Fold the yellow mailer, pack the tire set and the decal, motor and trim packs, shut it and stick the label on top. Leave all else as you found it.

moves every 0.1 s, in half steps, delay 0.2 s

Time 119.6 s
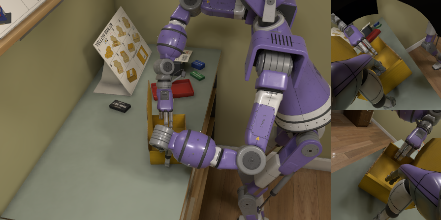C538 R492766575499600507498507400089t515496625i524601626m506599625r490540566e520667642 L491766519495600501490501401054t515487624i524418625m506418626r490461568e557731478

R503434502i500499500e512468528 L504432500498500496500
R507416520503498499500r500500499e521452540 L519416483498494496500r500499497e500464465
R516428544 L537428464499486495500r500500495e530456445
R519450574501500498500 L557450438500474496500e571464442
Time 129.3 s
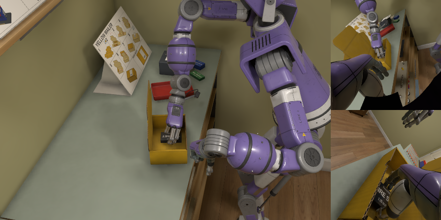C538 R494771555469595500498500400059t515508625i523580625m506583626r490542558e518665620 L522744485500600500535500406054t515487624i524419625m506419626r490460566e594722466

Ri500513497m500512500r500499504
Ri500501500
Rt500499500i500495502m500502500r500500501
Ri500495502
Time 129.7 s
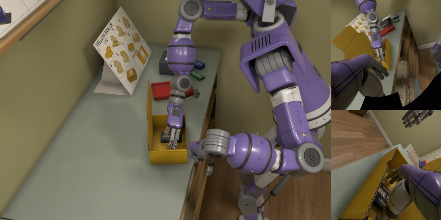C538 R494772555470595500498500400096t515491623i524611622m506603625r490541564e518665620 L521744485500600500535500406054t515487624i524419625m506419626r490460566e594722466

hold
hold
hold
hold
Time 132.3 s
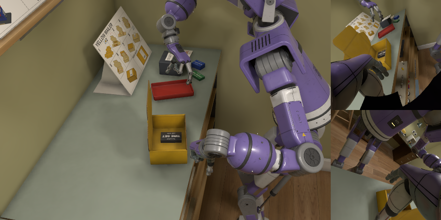C538 R505731608478595479577504437096t515488623i524606624m506606625r490540566e542653674 L522744485500600500535500406054t515487624i524419625m506419626r490460566e594722466

R508472625505442499500
R511480624505442499500
R511494627508442498500
R510510626508442498500e510506511
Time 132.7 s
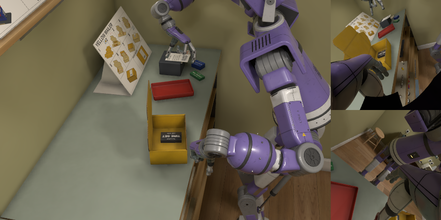C538 R508723633488596474596505473096t515488623i524606624m506606625r490540566e549654680 L522744485500600500535500406054t515487624i524419625m506419626r490460566e594722466

R511524624505442499500e508506510
R511530624505442499500
R512534623507444500500
R513536621507444500500
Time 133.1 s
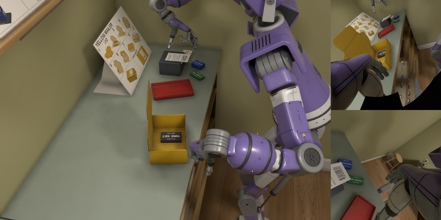C538 R511726659499596473599505515096t515488623i524606624m506606625r490540566e552656684 L521744485500600500535500406054t515487624i524419625m506419626r490460566e594722466

R513538621507444500500
R512538623507444500500e523508516
R512538623507442500500e527514518
R511536620507444500500e537526524
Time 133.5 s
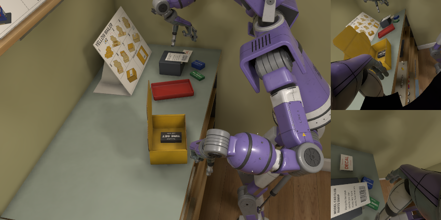C538 R514733684509597478584504554096t515488623i524606624m506606625r490540566e556659687 L522744485500600500535500406054t515487624i524419625m506419626r490460566e594722466

R513538621507444500500e544538528
R514540622506442501500e550540529
R514544615506446501500e548544526
R511554599506454501500e538542518
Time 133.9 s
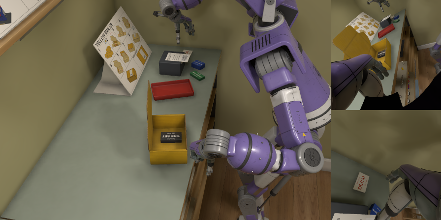C538 R516739705516597484560503580096t515488623i524606624m506606625r490540566e563664692 L522744485500600500535500406054t515487624i524419625m506419626r490460566e595722466

R509572568504470500500e518546508
R505584535504484500500e500546500
R504560514
hold
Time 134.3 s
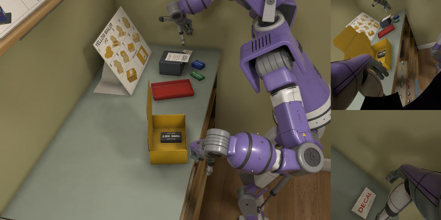C538 R519753725520598492530501595096t515488623i524606624m506606625r490540566e570673695 L522744485500600500535500406054t515487624i524419625m506419626r490460566e594722466

hold
hold
hold
hold
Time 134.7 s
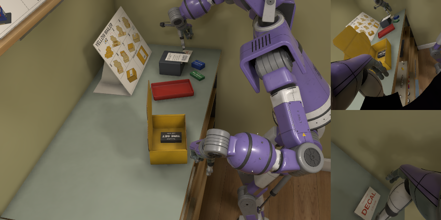C538 R519758726520598494529500596096t515488623i524606624m506606625r490540566e569677695 L522744485500600500535500406054t515487624i524419625m506419626r490460566e594722466

R496534495
R492564493500502500500
R494568494
R497554498
R500534500
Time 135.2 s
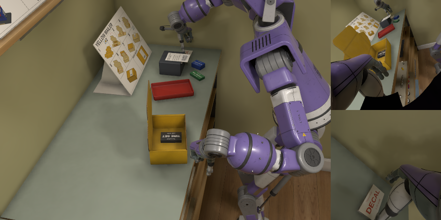C538 R519764726520598494530500596096t515488623i524606624m506606625r490540566e566679694 L522744485500600500535500406054t515487624i524419625m506419626r490460566e594722466

R500518500
R500508500
hold
hold
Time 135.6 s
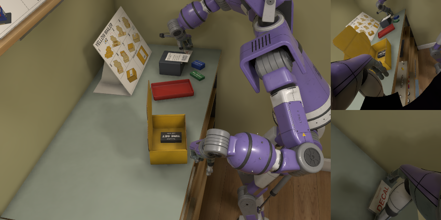C538 R518772726520598494530500595096t515488623i524606624m506606625r490540566e563683692 L522744485500600500535500406054t515487624i524419625m506419626r490460566e594722466

hold
Rt500505501i500490501m500494500
Rt500511501i500485501m500489500
R500502500t500512501i500486501m500488500
Rt500513500i500487500m500488500
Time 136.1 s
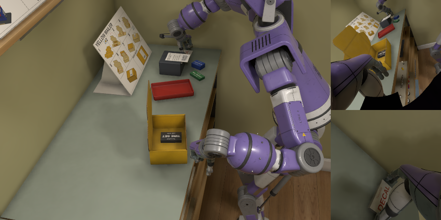C538 R518773726520598494530500595095t515491624i524599625m506603625r490540566e563684692 L522744485500600500535500406054t515487624i524419625m506419626r490460566e594722466

Rt500512500i500488500m500488500
Rt500501500i500498500m500497500
Rt500508501i500498501
Rt500514501i500495501m500497500r500500497
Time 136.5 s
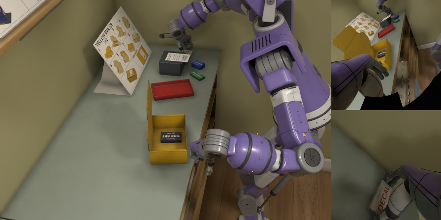C538 R518773726520598494530499595076t515500624i524591625m506591625r490540566e563684692 L522744485500600500535500406054t515487624i524419625m506419626r490460566e594722466

Rt500518501i500492501m500494500
Rr500500497
Ri500491500m500492499r500500497
R500498500t501515500
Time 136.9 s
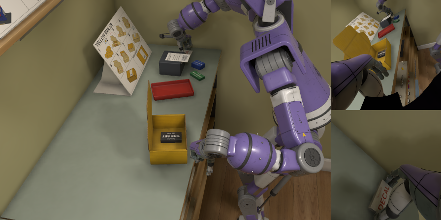C538 R518773725520598494530499595075t515502625i524592625m506592625r490540563e563684692 L522744485500600500535500406054t515487624i524419625m506419626r490460566e594722466

R500480500r500500497
R500458500
R500432500t501516500i499492501m500494500r500501497
R500416500
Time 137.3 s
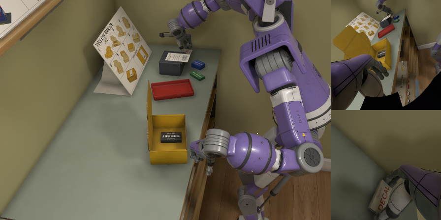C538 R518771725520598494530500595074t515502625i524591625m506591625r490540560e564683692 L521744485500600500535500406054t515487624i524419625m506419626r490460566e594722466

R500408500
R500416500r500501498
R500444500
hold
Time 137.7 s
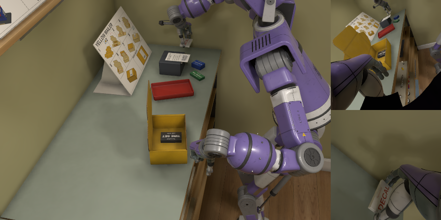C538 R518755725519598494530500595074t515502625i524592625m507592625r490541557e570676695 L522744485500600500535500406054t515487624i524419625m506419626r490460566e594722466

hold
hold
R497498461492474507500
R494494423485448514500e562488517
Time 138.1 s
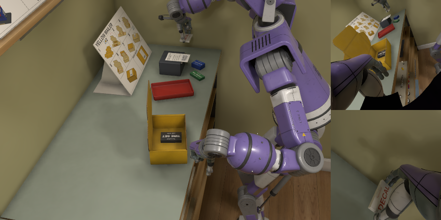C538 R518748725520598494530500595074t515502625i524592625m507592625r490542556e572674696 L521744485500600500535500406054t515487624i524419625m506419626r490460566e594722466

R493492405483436518500
R491494404483434518500
R490496406481434517500
R490494406480434518500
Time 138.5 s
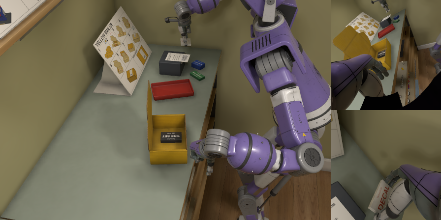C538 R517747713514599491500509600074t515502625i524592625m507592625r490542556e581673698 L522744485500600500535500406054t515487624i524419625m506419626r490460566e594722466

R490494406480434518500
R492494407480434518500
R490496406480432518500
R490494406480434518500
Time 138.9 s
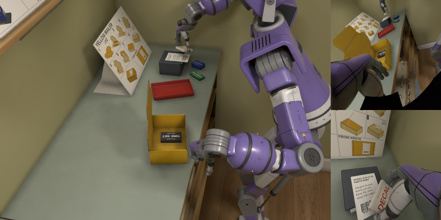C538 R514746690507598483447518583074t515502625i524592625m507592625r490542556e593675700 L522744485500600500535500406054t515487624i524419625m506419626r490460566e594722466

R488496405480434518500
R488496405480434518500
R489496408481434517500
R488494405480432518500
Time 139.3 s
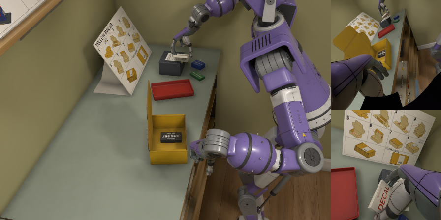C538 R512745672505596474416518551074t515502625i524592625m507592625r490542556e599676700 L522744485500600500535500406054t515487624i524419625m506419626r490460566e594722466

R488494402482434519500t502515500m499493499r500501500
R486496397484434519500e449490500
R486500390492436518500
R484500382498438520500
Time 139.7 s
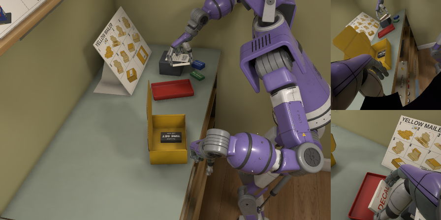C538 R509743649508593464400508498074t516502625i524592625m506592625r490543556e595676700 L522744485500600500535500406054t515487624i524419625m506419626r490460566e594722466

R486504378503446518500
R486504374509452519500e395488473
R488506375516456521500
R488506375518458520500
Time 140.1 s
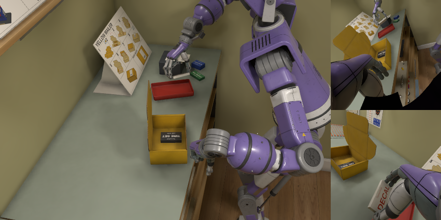C538 R506744625510595469410496457074t516502625i523592625m506592625r490543556e578674698 L522744485500600500535500406054t515487624i524419625m506419626r490460566e594722466

R488506377517460519500
R489504376516460521500t499515500m500493500
R490506378516460521500
R490506378518460520500e400498405
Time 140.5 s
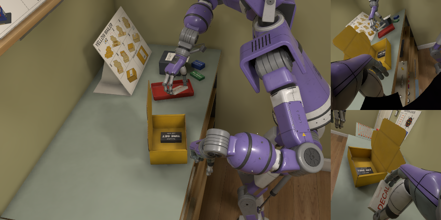C538 R503745599504599484429492430074t516502625i523592625m506592625r490543556e554674688 L521744485500600500535500406054t515487624i524419625m506419626r490460566e594722466

R487506379518460520500e408490393
R489506380517460519500e420488386
R489510380516460521500e433490377
R489520392517462519500e447496381
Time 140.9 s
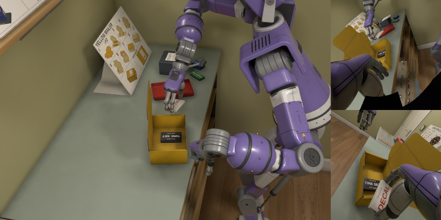C538 R500747574492600497454494411074t515502625i523592625m506592625r490543556e533674668 L521744485500600500535500406054t515487624i524419625m506419626r490460566e594722466

R486546417513472514500e464518403
R485572454507484508500
R486576485
R489572498
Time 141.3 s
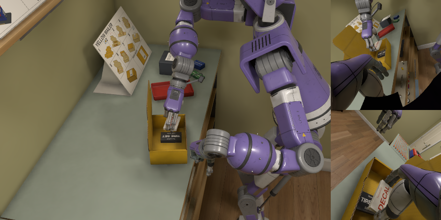C538 R496754554481598505476501403074t515502625i523592625m506592625r490543556e521673644 L521744485500600500535500406054t515487624i524419625m506419626r490460566e594722466

R494554503
R499536502
R499518502
R499506502
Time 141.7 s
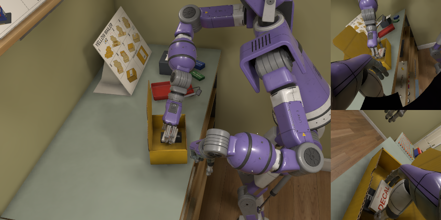C538 R494767553480598505478501402074t515502625i523592625m506592625r490543556e520684639 L521744485500600500535500406054t515487624i524419625m506419626r490460566e594722466

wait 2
Rt500511500i500494500m500495500
Rt500504500i500498500m500498500
Rt500499500i500501500m500501500
Rt500499500i500501500m500501500
Rt500498500i500502500m500502500
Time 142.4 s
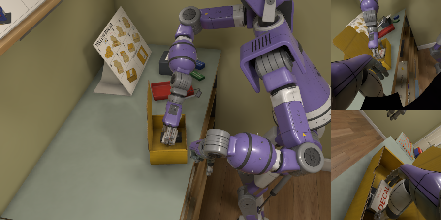C538 R494768553480598505478500403075t515502624i524592625m506592625r490543556e520686639 L522744485500600500535500406054t515487624i524419625m506419626r490460566e594722466

Rt500498500i500502500m500502500
Rt500494500i500505500m500505500r500499502
Rt500492500i500508500m500508500r500499505
Rr500497506
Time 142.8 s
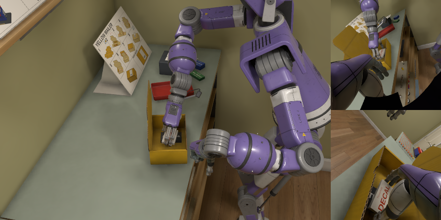C538 R494768553480598505478500403082t515499624i524595625m506595625r490543556e520686639 L522744485500600500535500406054t515487624i524419625m506419626r490460566e594722466

Rr500498506
Rr500499505
hold
Rr500500502
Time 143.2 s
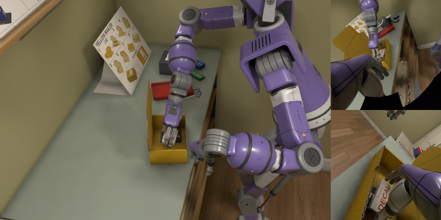C538 R494768553480598505478500403096t515491624i524603625m506602625r490540563e520686639 L522744485500600500535500406054t515487624i524419625m506419626r490460566e594722466

hold
Rr500500501
hold
R500494500
R503460499
R507424500
R515406506500502500500
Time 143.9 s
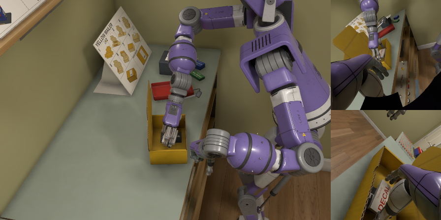C538 R494768553480598505478500403096t515491624i524603625m506602625r490540566e520685639 L522744485500600500535500406054t515487624i524419625m506419626r490460566e594722466

R523404516498508496500
R525406540496520491500
R525406564495530485500
R524408579494538483500
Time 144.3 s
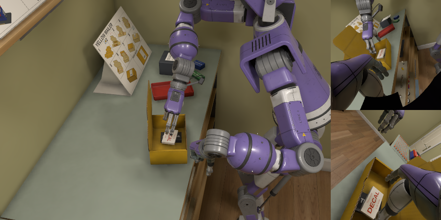C538 R497750554480598505475500403096t515491624i524603625m506602625r490540566e521673644 L522744485500600500535500406054t515487624i524419625m506419626r490460566e594722466

R523410580492540482500e549442582
R523408583492540482500e559440581
R523416576493536484500
R514448548497524489500
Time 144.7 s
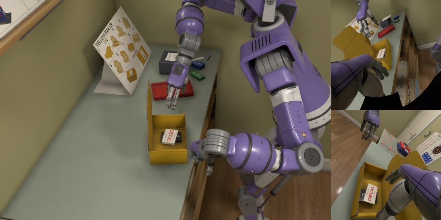C538 R503733567491599503455499411096t515491624i524603625m506602625r490540566e529662661 L522744485500600500535500406054t515487624i524419625m506419626r490460566e594722466

R505480519
hold
hold
B499500500
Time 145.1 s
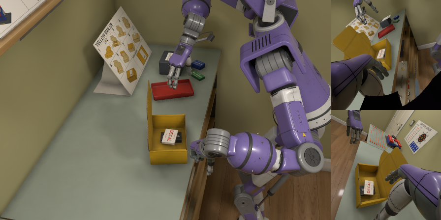C538 R507719579500600500437500422096t515491624i524603625m506602625r490540566e538655670 L522744485500600500535500406054t515487624i524419625m506419626r490460566e594722466

B491501503
B476504508
L505498499500500500500 B461506514
B451508517
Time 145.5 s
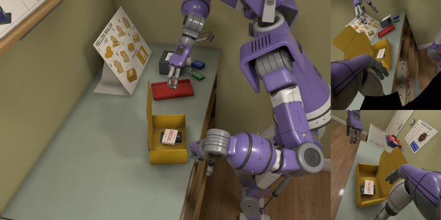C538 R507719579500600500437501422096t515491624i524603625m506602625r490540566e539655670 L522744485500600500536500407054t515487624i524419625m506419626r490460566e596722465

B447508518
B452507516
B463505513
B480503507
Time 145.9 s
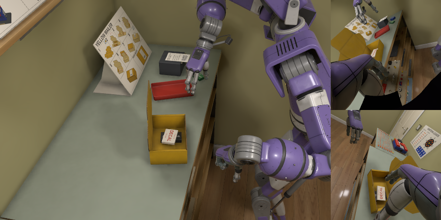C538 R526719568500600501441500419096t515491624i524603625m506602625r490540566e552655661 L545744475500600500540500408054t515487624i524419625m506419626r490460566e618722459

hold
hold
hold
hold
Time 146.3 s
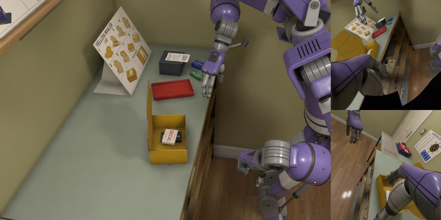C538 R537719563500600501443500418096t515491624i524603625m506602625r490540566e560655656 L558744471500600500542500409054t515487624i524419625m506419626r490460566e632722457

hold
hold
hold
hold
